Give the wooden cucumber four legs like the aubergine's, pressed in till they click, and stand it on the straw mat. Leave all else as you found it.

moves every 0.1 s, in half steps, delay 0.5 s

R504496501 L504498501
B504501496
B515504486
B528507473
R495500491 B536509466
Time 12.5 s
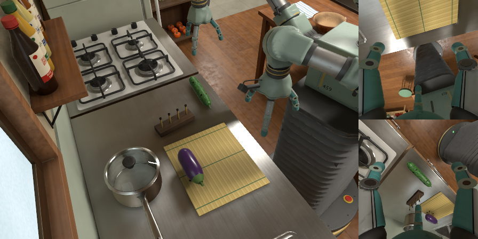C547 R509659506500600500562500422142t500418647i571541647m429541647e564606550 L554659401500600500438500578142t500582647i571459647m429459647e615615368

B535508468
B525506478
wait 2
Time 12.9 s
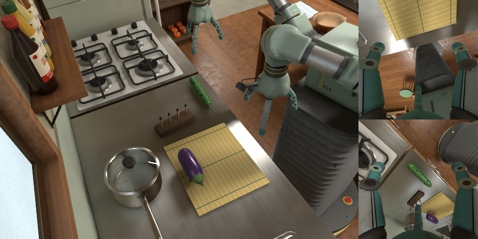C547 R509659508500600499559500420142t500418647i571541647m429541647e564606549 L550659402500600499440500580142t500582647i571459647m429459647e608615365

L519488511
R510494503
hold
hold
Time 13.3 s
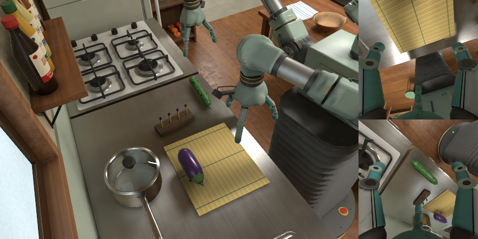C547 R502660505501600500554500416142t500418647i571541647m429541647e563607546 L536660397501600501446500584142t500582647i571459647m429459647e595615359

hold
hold
hold
hold
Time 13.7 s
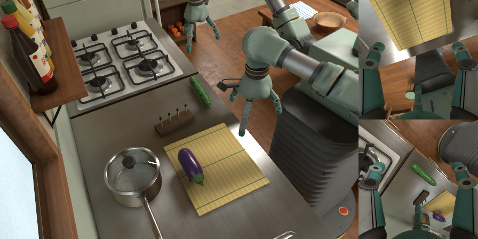C547 R506659508500600500554500416142t500418647i571541647m429541647e564606546 L540659400500600500446500584142t500582647i571459647m429459647e596615360

hold
hold
R499500490500490500500t500502500i498499500m502499500 L500502500504500502500t500497500i498501500m502501500
R499502486500478500500t500511500i491495500m509495500 L502502504506502504500t500489500i490506500m510506500
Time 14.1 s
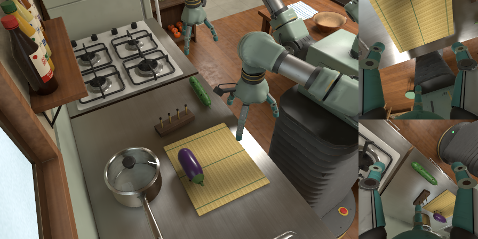C547 R504659507500600500554500416142t500418647i571541647m429541647e564606546 L539659399500600500446500584142t500582647i571459647m429459647e596615360

R498506478500466500500t500512500i490494500m510494500 L501504510510502505500t500488500i490506500m510506500
R498508474500458500500t500511500i491495500m509495500 L501506512514502507500t500490500i490506500m510506500
R494510467500454500500t500507499i491495499m509495499 L499512514515502507500t500493500i491505500m509505500
R494510467500452500500t500506500i491495500m509495500 L497514514519504509500t500494500i490506500m510506500
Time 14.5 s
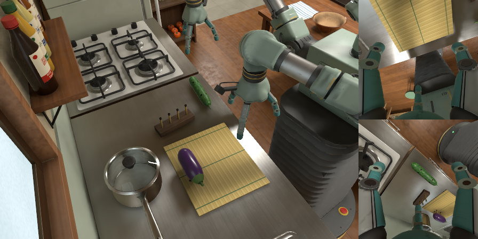C547 R504660507500600500555500416142t500419647i570541647m430541647e563606546 L539659399500600500446500584142t500581647i571459647m429459647e596615360

R493512465500450500500t500505500i491495500m509495500 L497516516519504509500t500495500i490505500m510505500
R494510467500450502500t500506500i490494500m510494500 L497514516521504512500t500494500i490505500m509505500
R494510467500450502500t500507500i490494500m510494500 L496516520521504512500t500493500i490506500m510506500
R494510467500452502500t500508500i490494500m510494500 L497514518521504512500t500492500i490506500m510506500
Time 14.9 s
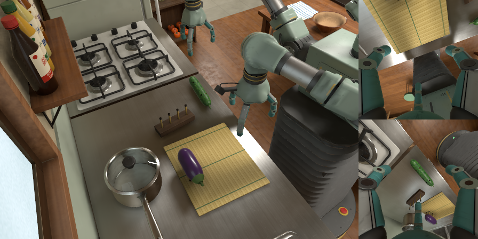C547 R503661503501600500571500430119t500432647i559534647m441534647e561606544 L538661401497600507447493584119t500568647i558466647m442466647e595618356

R494510467500452500500t500508500i490494500m510494500 L497516518521504512500t500492500i490506500m510506500
R492510467500452500500t500508500i490494500m510494500 L497516518521504510500t500492500i490506500m510506500
R492510467498450500500t500508500i490494500m510494500 L497516518521504512500t500492500i495503500m509505500
R494510467498450500500t500508500i489494500m511494500 L497516518521504510500t500492500i495503500m505503500
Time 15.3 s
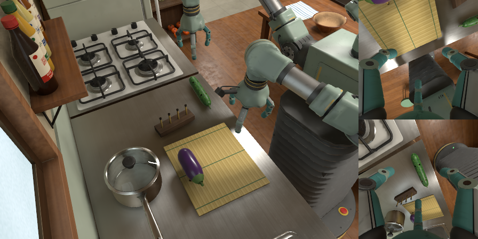C547 R502663498500600500588500452097t500440647i547527647m453527647e557606542 L537663404491598518450480584097t500561647i546473647m453473647e595625351

R494510467498450500500t500511500i489494500m511494500 L496516520521504512500t500489500i496502500m503502500
R494510467500452500500t500512500i490494500m510494500 L494516520523504512500t500492500i499501500
R494510467500452500500t500512500i495497500m505497500 L495518518523504512500t500491498i487508496m513508496
R492512467500452502500t500512500i496498500m504498500 L495518518521506512500t500497500i499501500m501500500
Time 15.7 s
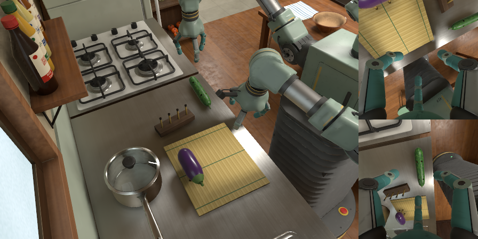C547 R500665493500600501598500478073t500449647i536521647m464521647e554607539 L536666407486595529453468582073t500551647i536479647m465480647e594632346

R494512467500450502500t500506500e471510480 L497520518521504510500t500490498i489506497m510506497
R494510467500450502500t500509497i486492494m514492494 L496518520521504512500t500499500i505497501m494497501
R494510469500452500500t500503500i499499500m501499500 L497520518521504512500
R492510467500452500500t500509497i490494495m510494495 L497520518521504512500t500503501
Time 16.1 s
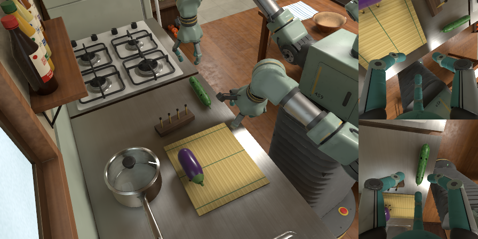C547 R499668487501600500600499506047t500463647i525514647m475514647e550607535 L534669411481589541457455578059t500540647i532482647m469482647e594641342

R492510467500452500500t500519493i481489489m519489489 L497520518521504510500i503498501m497498501
R494510467500450500500t500501500i501500500m499500500 L497520518521504510500
R494510467500450500500t500495503i510506505m490506505 L495522518521504512500
R495512465498450500500 L494522520521504512500
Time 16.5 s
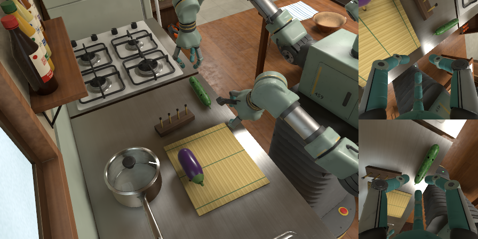C547 R497670482500600500594500534028t500473645i517510644m483510644e547608532 L533673414477582552462443573052t500536646i529483646m471484646e594650339

R493514463498452500500 L494522520521504512500
R491514459498452500500i504502501m496502501 L496522520521504512500
R489518455500452502500 L497524518521504512500
R488522447500452502500 L497524518521504512500
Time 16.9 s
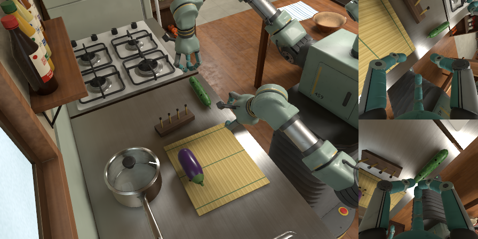C547 R496672477500600501581499558018t500479644i513507643m487507643e544608528 L532676418474574562467433567058t500537647i532481647m468482647e594660337

R485532435500454502500 L495524518521504510500
R480540420500458500500e451524430 L497522518521504510500
R480544418500470500500e445536432 L497522516519504509500
R482542426e448540440 L497520514517504509500
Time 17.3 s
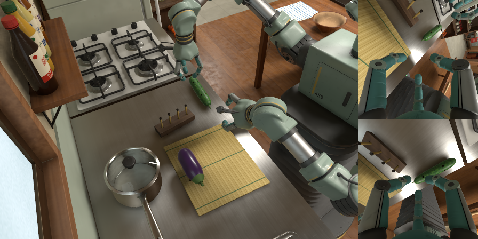C547 R494675471500600500562500578035t500474647i522513647m478513647e540609523 L530680421471565571474424559058t500537647i532481647m468482647e594670336

R490528451 L497516512514502507500
R496512476 L499512512512502507500
hold
hold
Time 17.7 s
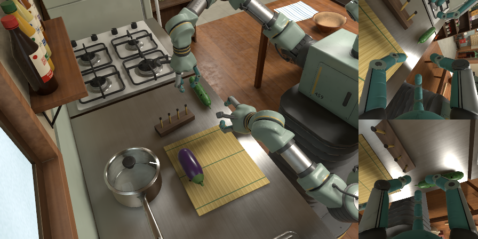C547 R490681459500600501542499591036t500474647i523513647m477513647e534611514 L529684424469554578479416550058t500537647i532481647m468482647e595681336

hold
hold
hold
hold
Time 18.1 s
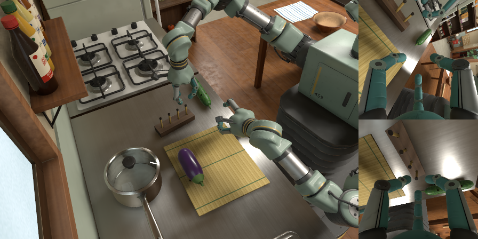C547 R488685453500600500539500592036t500474647i523513647m477513647e530615509 L528686426468547582483412544058t500537647i532481647m468482647e596688337

hold
R506494500 L506496500
hold
R506494500 L506496498
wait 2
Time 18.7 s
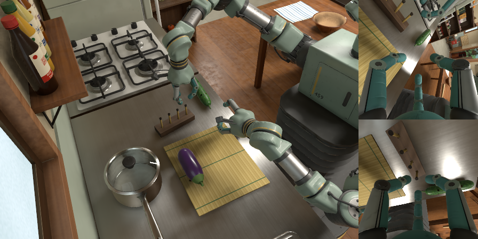C547 R488685453500600500540500592036t500474647i523513647m477513647e530615509 L528686426468547582483412544058t500537647i532481647m468482647e596688337

L504496500
hold
hold
Le501480492
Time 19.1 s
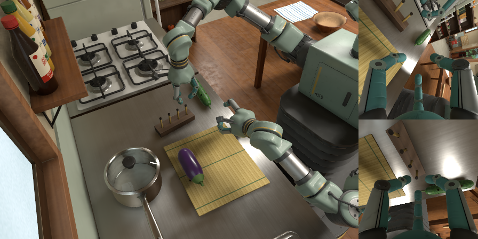C547 R489685453500600500540500592036t500474647i523513647m477513647e530614510 L528686426468547582483412544058t500537647i532481647m468482647e597688337

Le503460484
Le506446478
Le508436477
Le505448484
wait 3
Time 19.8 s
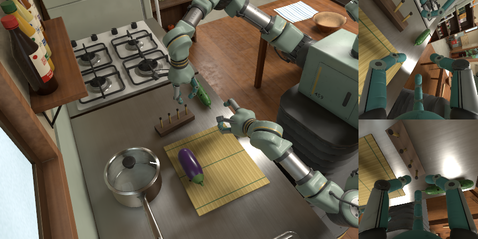C547 R489685453500600500540500592036t500474647i523513647m477513647e530614510 L529686427468547582483412544058t500537647i532481647m468482647e597683335

hold
hold
R508528495500502500500t500504500i496498500m504498500
R513556491500504500500t500510500i495497500m505497500
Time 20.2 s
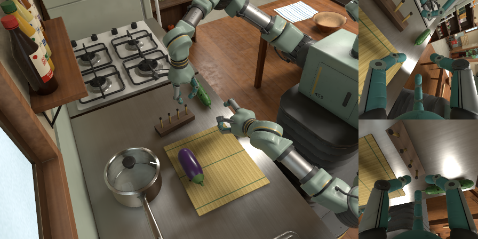C547 R489684453500600500540500592036t500474647i523513647m477513647e530614510 L528686426468547582483412544058t500537647i532481647m468482647e598676333

R513574491t500505500
R506564494t500505500i495497500m505497500
R504542496t500503500i495497500m505497500
R504522498t500503499i497498498m503498498
Rt500507497i493496496m507496496
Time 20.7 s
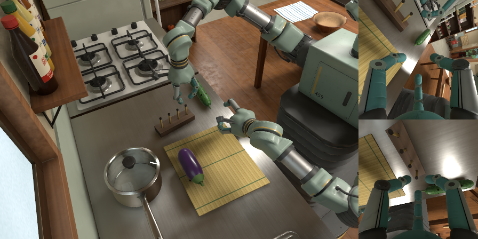C547 R489686453500600500540500592033t500476647i521512647m479512647e529616510 L529686426468547582483412544058t500537647i532481647m468482647e598676333

Rt500502499i497499499m503499499
Rt500504499i494497498m506497498
Rt500505498i492496497m508496497
Ri492495496m508495496
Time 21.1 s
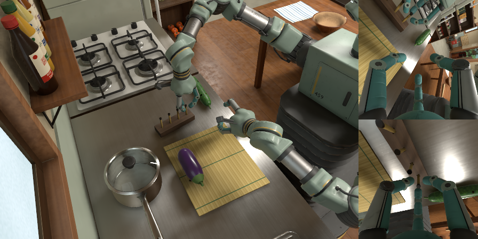C547 R490697452500600500541500591019t500483647i516509647m485509647e526619509 L528686426468547582483412544058t500537647i532481647m468482647e598676333

Rt500496502i505503503m495503503
Rt500503501i497498500m503499500
Rt500503501i497499500m503499500
Rt500503501i497499500m503499500
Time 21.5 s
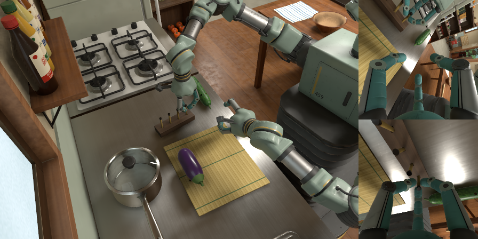C547 R490698451500600500541500591008t500487645i510506644m490506644e526619509 L529686426468547582483412544058t500537647i532481647m468482647e598676333

Rt500503501i497499500m502498500
hold
Ri498498500m502497500
R502498500t500503499
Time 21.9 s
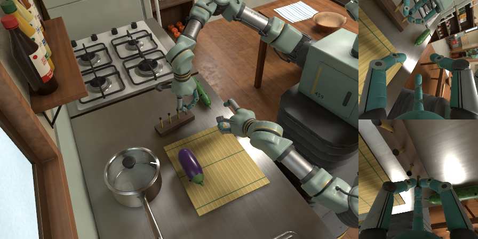C547 R490698452500600500541500591006t500489646i509505645m491505645e526619509 L528686426468547582483412544058t500537647i532481647m468482647e598676333

Rt500503498i498497500
Rt500502498
hold
hold
hold
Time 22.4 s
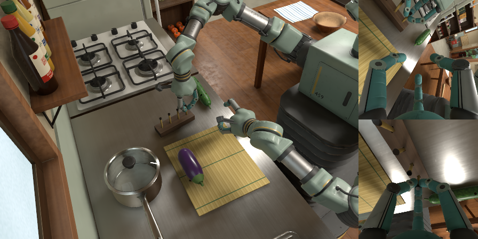C547 R490697451500600500541500591004t500490648i508505646m491505647e526619509 L529686426468547582483412544058t500537647i532481647m468482647e598676333

R504486500
R504472500
R504446500
R506426502500502500500e516476497
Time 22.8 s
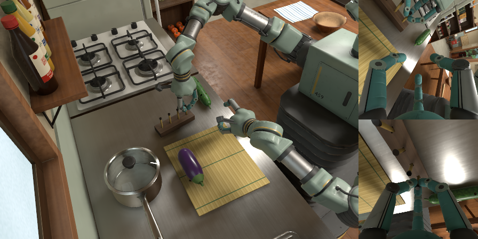C547 R490698452500600500541500591004t500489647i508504647m491504647e526619509 L528686426468547582483412544058t500537647i532481647m468482647e598676333

R519420515500516500500e525472512
R534426531500530500500e532474530
R547448548500542500500e532480549
R552470556500548500500
R554486558500550500500
